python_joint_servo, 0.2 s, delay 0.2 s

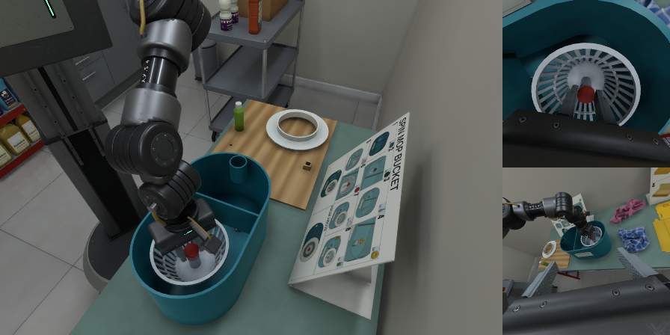R joints 73 65 -43 144 -62 0 -44, 442 -199 460, 47 69 -55, 66 -69 -30, 110. L joints 90 -3 -127 54 -58 21 -30, 627 88 139, 0 0 -100, -5 -100 0, 30. Torso joints 919. Base. Camera 931 16 705, -54 41 -74, 60 80 0
right.servo_j([1.273, 1.141, -0.744, 2.510, -1.083, -0.005, -0.768])
right.gripper.move(0.110)
left.servo_j([1.566, -0.048, -2.220, 0.939, -1.019, 0.359, -0.528])
left.gripper.move(0.030)
torso.move(0.919)
base.move(0.000, 0.000, 0.000)

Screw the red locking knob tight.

right.servo_j([1.267, 1.143, -0.745, 2.514, -1.079, -0.010, -0.771])
left.servo_j([1.571, -0.052, -2.239, 0.944, -1.006, 0.371, -1.468])
left.gripper.move(0.026)
torso.move(0.920)
